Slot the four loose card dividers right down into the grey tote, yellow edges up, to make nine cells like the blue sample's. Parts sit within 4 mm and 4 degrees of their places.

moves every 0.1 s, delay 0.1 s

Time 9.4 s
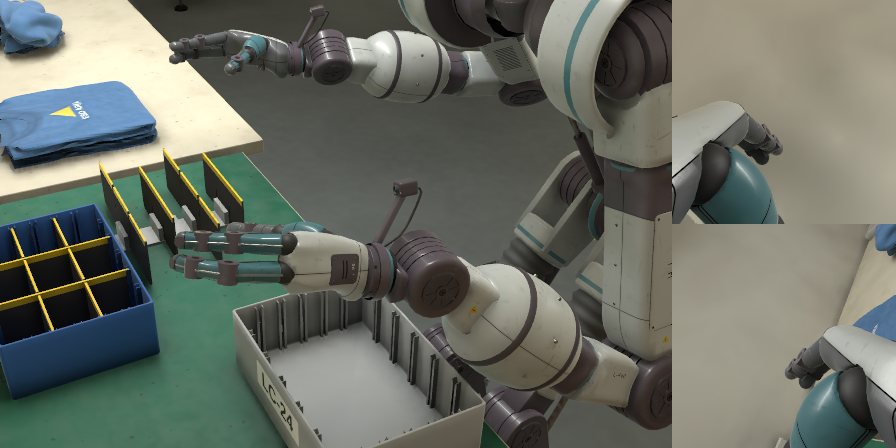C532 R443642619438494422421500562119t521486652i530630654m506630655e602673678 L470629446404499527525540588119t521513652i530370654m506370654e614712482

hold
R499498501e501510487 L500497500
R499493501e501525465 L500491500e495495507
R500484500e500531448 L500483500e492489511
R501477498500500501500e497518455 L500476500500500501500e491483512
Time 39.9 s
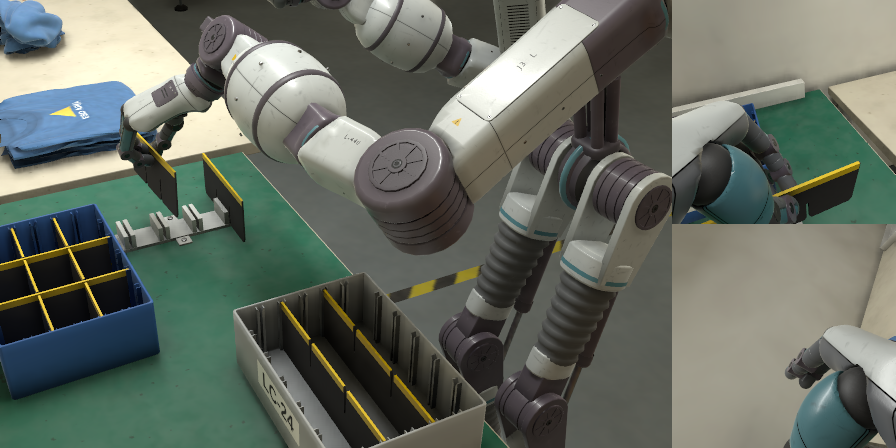C532 R442608619438495422422500562119t521486652i530630654m506630655e598665649 L426659565480591536588500547000t523450651i531431651m506432649e526623462

L527481463500487499500e515500476
L534495454500484498500e524508473
L535497453500483499500e526509474
L535500453499483499500e527508475
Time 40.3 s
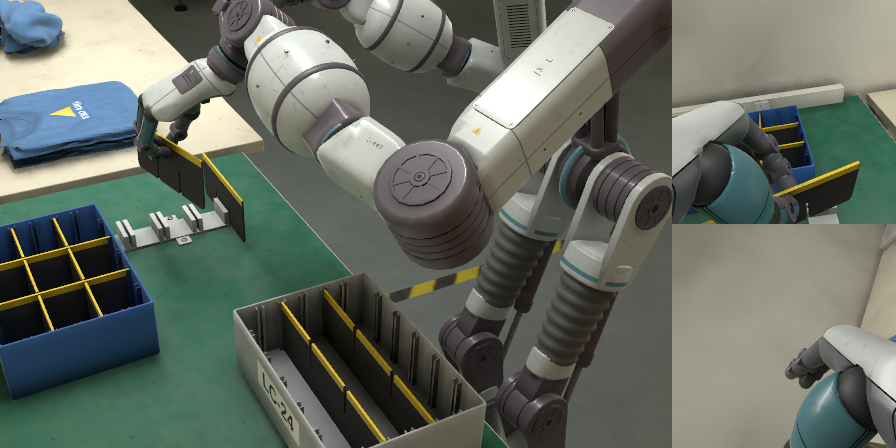C532 R443608619438494422422500562119t521486652i530630654m506630655e598665649 L436651550475591533578499562000t523450651i531431651m506432649e530622453

L535503453499483498500e527508476
L534501453500483498500e527507477
L535501453500483498500e527507478
L535501453499483498500e528506479
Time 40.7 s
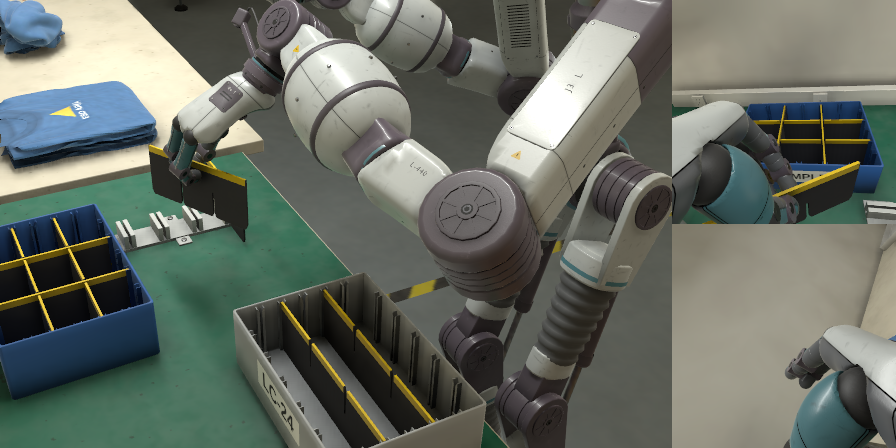C532 R442608619438495422422500562119t521486652i530630654m506630655e598665649 L452651528468591526559498581000t523451651i531431651m506432649e545626440

L535501453499482498500e528505480
L534501453499482498500e529504481
L534502453499483498500e530504481
L534501453499483498500e531503481
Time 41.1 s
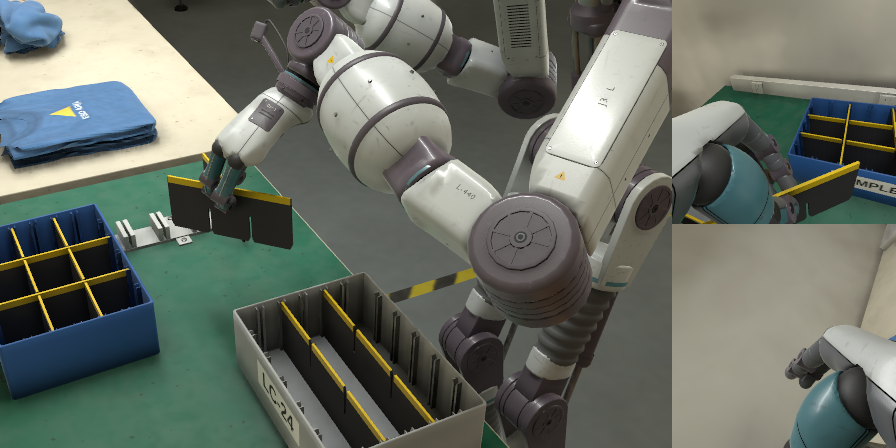C532 R443608619438495422422500562119t521486652i530630654m506630655e598665649 L464651511465592518541497591000t523451651i531431651m506432649e554627434

L534501453500483498500e530497479
L532500456500484499500e518472468
L530500459499484499500e508450460
L529500457499484498500e506441460
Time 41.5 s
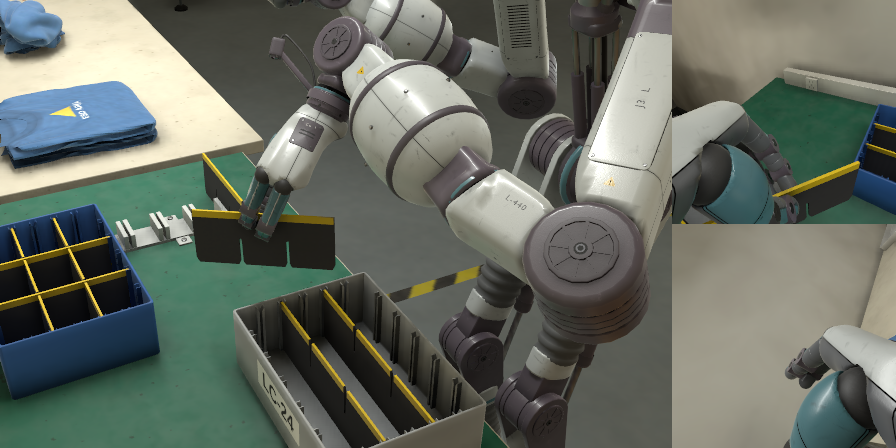C532 R443608619438495422422500562119t521486652i530630654m506630655e598665649 L477651493462592511519497598000t523451651i531431651m506432649e566624424

L531501455500484497500e513446464
L534501453500483497500e520453468
L535500452500482498500e524461473
L534499452500482498500e529467477
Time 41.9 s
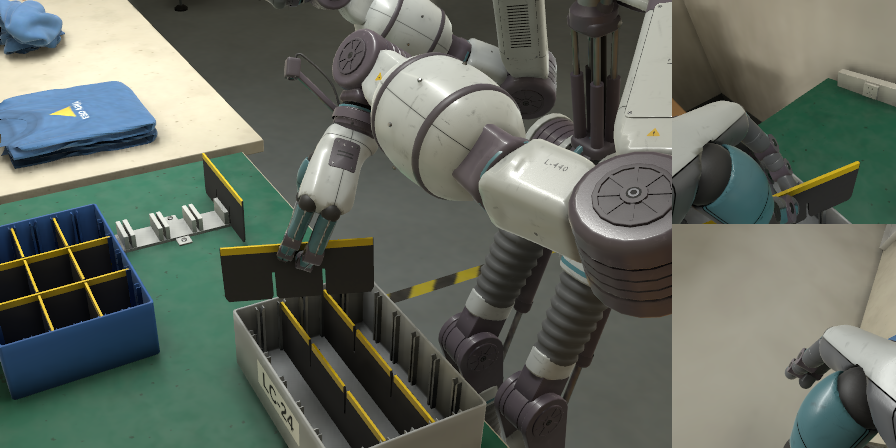C532 R443608619438494422422500562119t521486652i530630654m506630655e598665649 L492651472462592500493497600000t523451651i531431651m506432649e574599407

L534501453500483497500e533473480
L533500453500483498500e536478483
L532502455500484498500e538484486
L527506463500486498500e532491490
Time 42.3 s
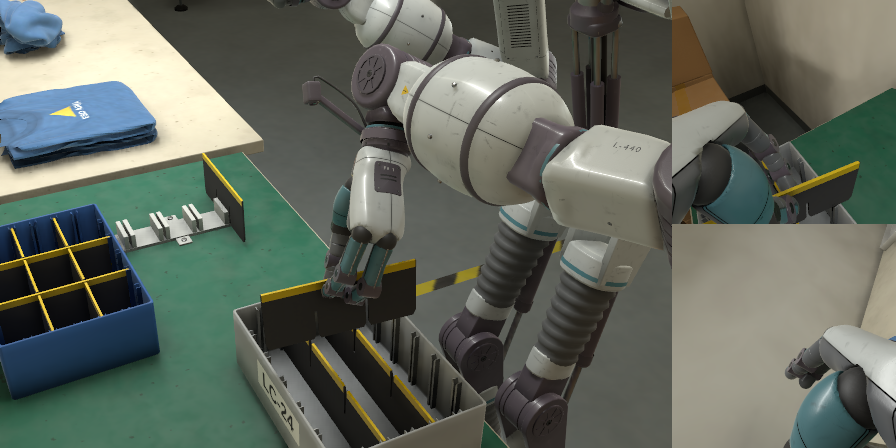C532 R442608619438495422422500562119t521486652i530630654m506630655e598665649 L504651455464593493473496596000t523451651i531431651m506432649e585591401

L519510474500490499500
L510511486500495499500
L503506495499498499500
hold
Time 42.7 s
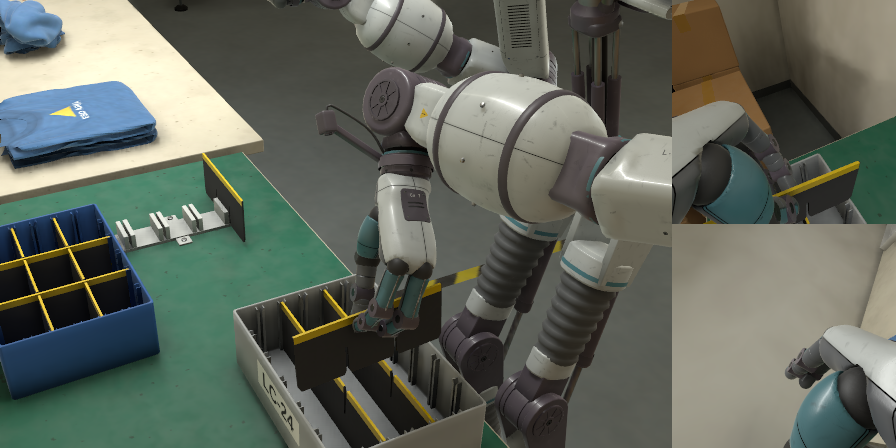C532 R443608619438495422422500562119t521486652i530630654m506630655e598665649 L511655446466594490462496592000t523451651i531431651m506432649e596589398

hold
L500501500
L500505501502500500500
L500510502503500499500
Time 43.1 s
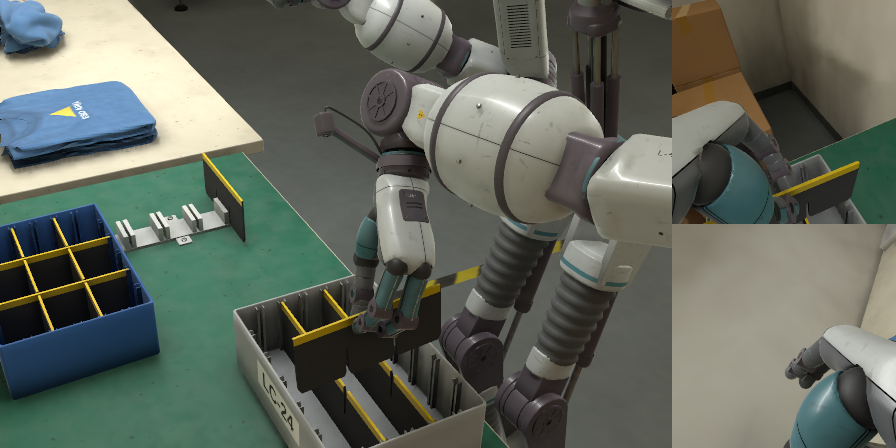C532 R442608619438495422422500562119t521486652i530630654m506630655e598665649 L511655446467594489462497592000t523451651i531431651m506432649e596590398

L500514502
L500515501
L499512500500500501500
L499507499499500502500
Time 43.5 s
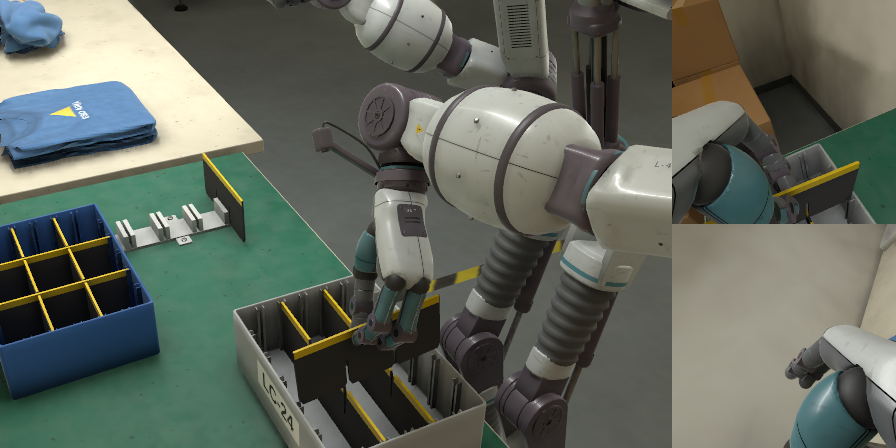C532 R442608619438495422422500562119t521486652i530630654m506630655e598665649 L511661447467594491462495592000t523451651i531431651m506432649e596592399

L501506500498500504500
L504508502497500506500e503503500
L505514503498500505500
L503519502499500503500
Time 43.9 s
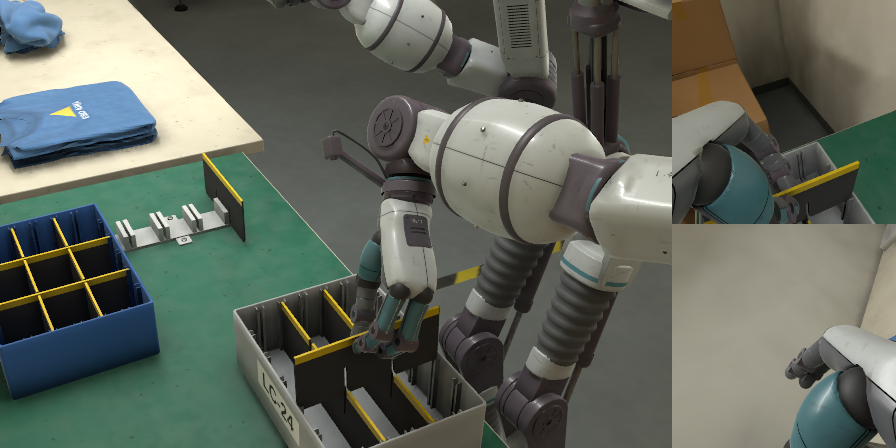C532 R443608619438495422422500562119t521486652i530630654m506630655e598665649 L511664447462592489462496592000t523451651i531431651m506432649e597593399

L501526501
L501531501
L501532501
L501530500
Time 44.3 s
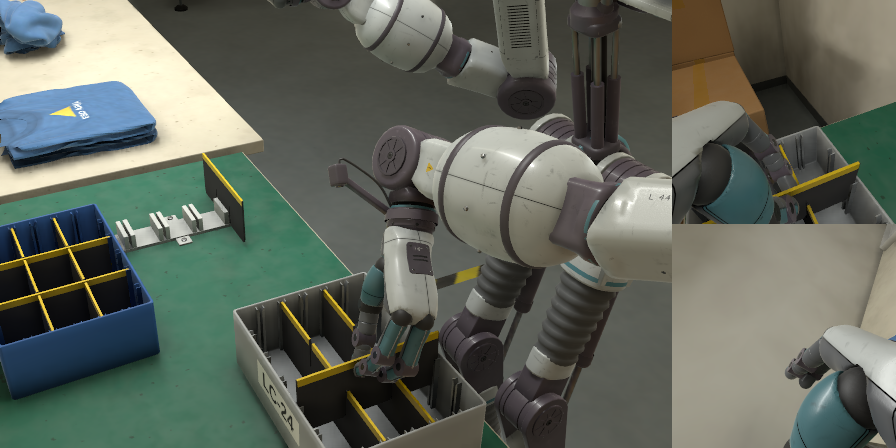C532 R442608619438495422422500562119t521486652i530630654m506630655e598666649 L512675447461591488462496592000t523450651i531431651m506432649e597598400

L500523501
L500515501e503511504
L500507501
hold
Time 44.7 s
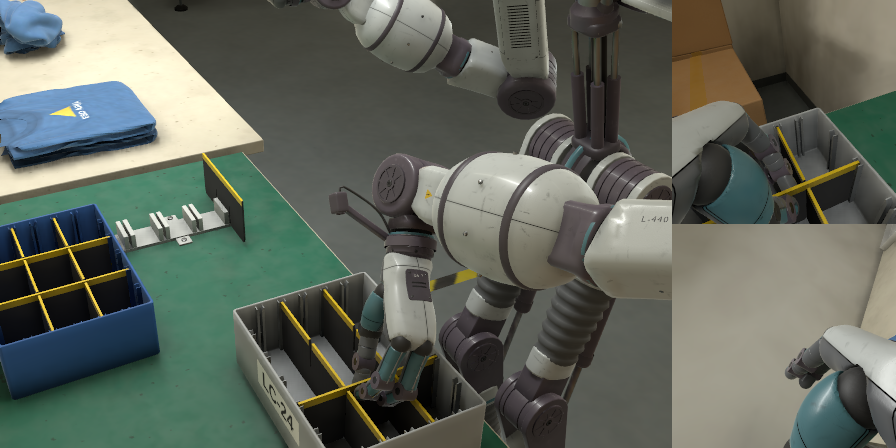C532 R442608619438495422422500562119t521486652i530630654m506630655e598666649 L512683447461591488462495592000t523450651i531431651m506432649e598603402

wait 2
Lt500496499i500503499m500502499
Lt500501500i500501500m500501500
Li500499500m500499500
hold
Lt500501500i500499500m500499500
L500497500i500499500m500499500
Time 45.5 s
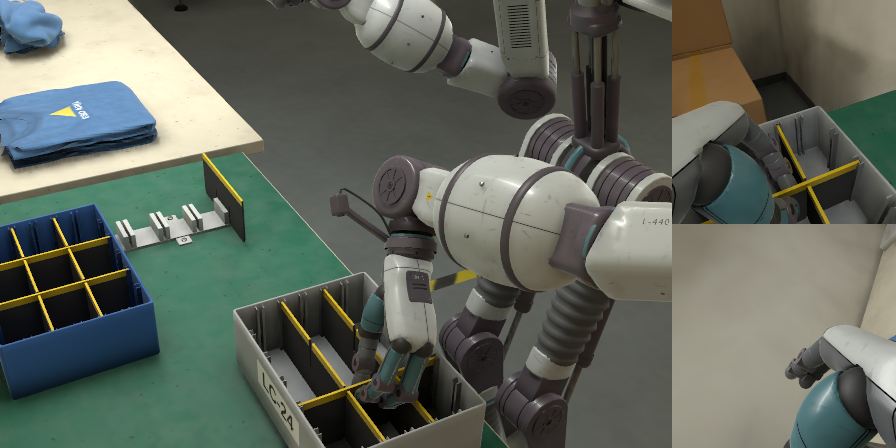C532 R443608619438495422422500562119t521486652i530630654m506630655e598666649 L512683447461591488462495592001t524452651i531430651m506431650e598604403

L500487500t500503500i500497500m500497500
L499474500i500497500m500497500
L499459501t499505500i500496501m500496501e500483494
L498451504500501500500t499507501i499494502m500495503e497480493
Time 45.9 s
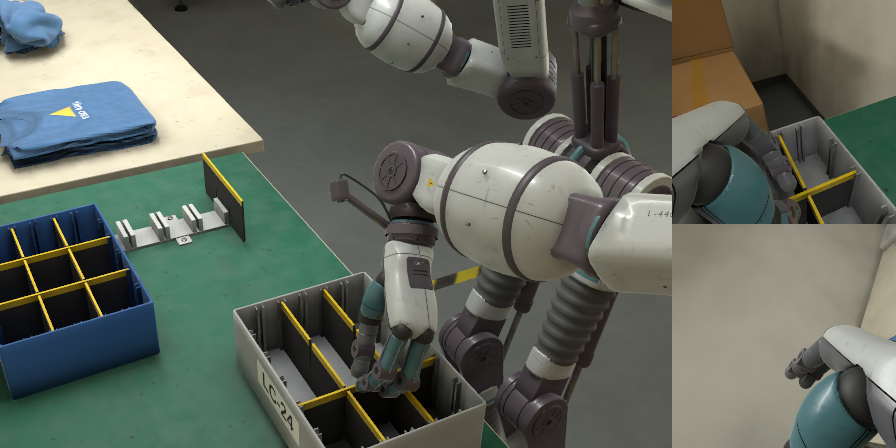C532 R443608619438494422422500562119t521486652i530630654m506630655e598666649 L512676447460591488462495592007t523455651i531426651m506428650e599602402

L492454516499506500500t499507502i499494503m500495504e487486497
L486466531499510499500t499506501m499495503e475496502
L479481544499514499500e463505508
L476493550500516500500t499502500e458510513
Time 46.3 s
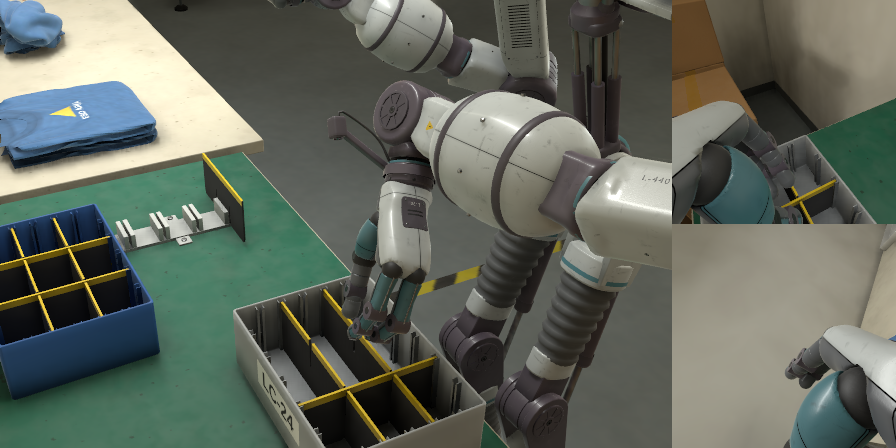C532 R443608619438494422422500562119t521486652i530630654m506630655e598665649 L508659456459591491471496596021t522462653i530420654m506422654e594597401

L476501553500517500500e457512516
L476500552500518500500e457510517
L476499552499518500500e458508519
L476501552500517500500e458508521
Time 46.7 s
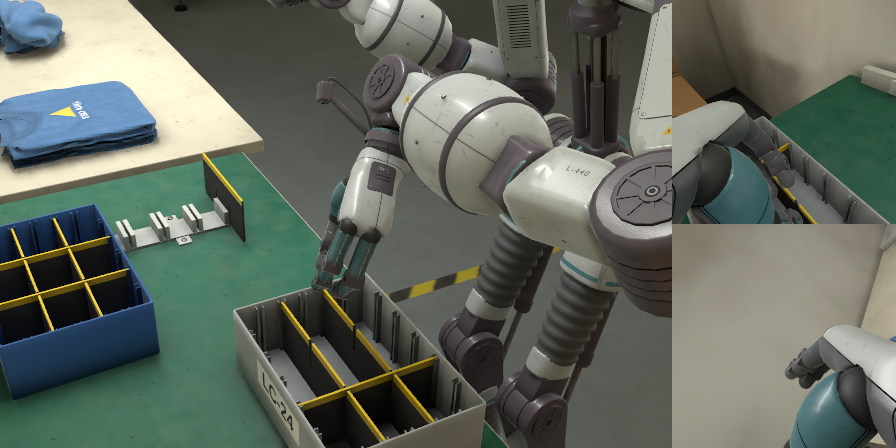C532 R442608619438495422422500562119t521486652i530630654m506630655e598666648 L498659477459591501495497600023t521464653i530420654m505421654e576601407

L476500553500517501500m500499500e459505522
L476501552500517500500e460504522
L476500552500518500500e461502523
L475500552500518500500e463501524
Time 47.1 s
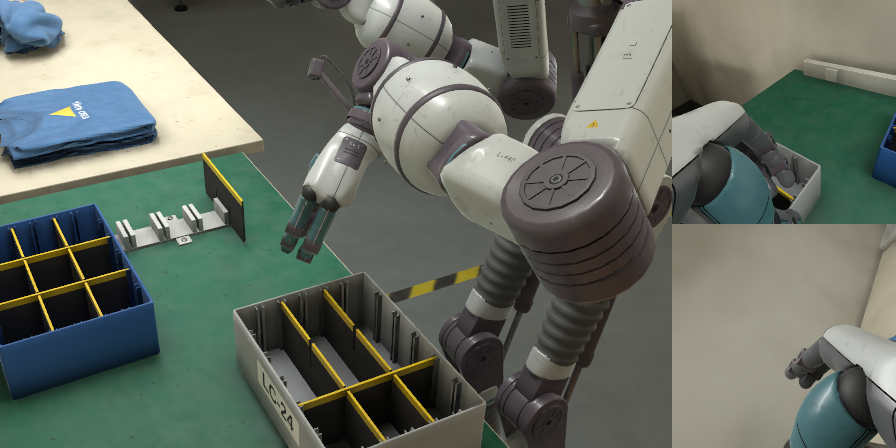C532 R442608619438495422422500562119t521486652i530630654m506630655e598666648 L488659499460591509519498598024t521464653i530420654m505420654e559604416

L476500553500518501500e464500525
L476500552500517501500e465498526
L476500552500517500500e467497526
L475500552500517500500e469496527
